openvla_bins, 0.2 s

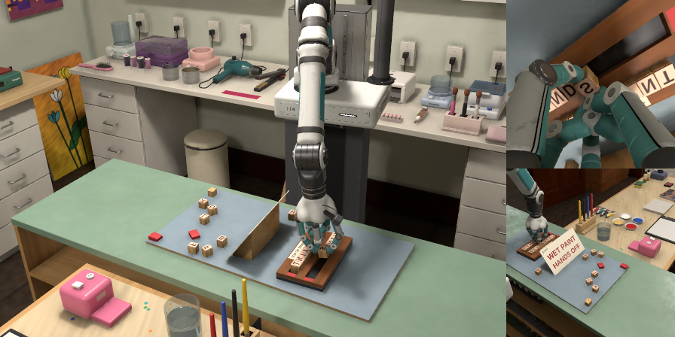R 172 200 1493, 14 91 39, -88 -7 47, 18, tips 0 -26 148, -14 4 118, 7 11 148, -7 11 148, 20 7 91. Base. Camera 927, -4 -89 -46

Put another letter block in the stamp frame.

129 129 128 135 122 139 5 128 128 128 128 128 128 128 128 128 128 128 128 128 128 128 128 128 128
